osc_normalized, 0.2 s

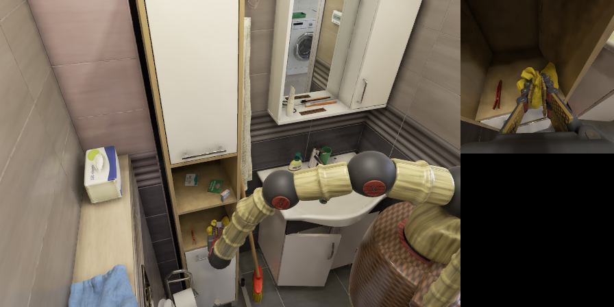R 727 202 75, 66 -56 -50, -64 -77 2, 15. Camera 53 774 1173, 57 -55 -60, -70 -72 0

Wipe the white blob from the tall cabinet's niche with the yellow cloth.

[0.075, -0.010, -0.117, 0.000, 0.000, 0.000, 0.89]
